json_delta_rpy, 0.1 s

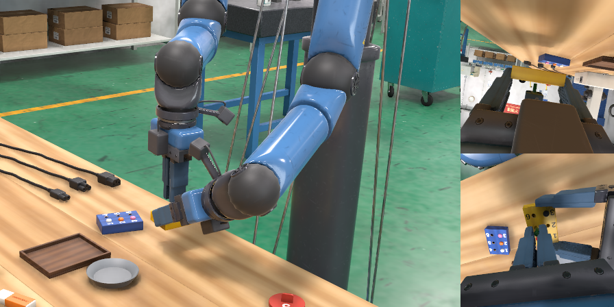R 440 183 98, 0 0 -100, 3 100 0, 8. L 440 205 70, -3 -87 -50, 100 -3 0, 74. Camera 1088 1144 579, -59 -74 -33, -79 61 5

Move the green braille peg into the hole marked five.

{"right": {"position": {"x": 0.0, "y": -0.5, "z": -1.7}, "grip": 0.00}, "left": {"grip": 0.66}}
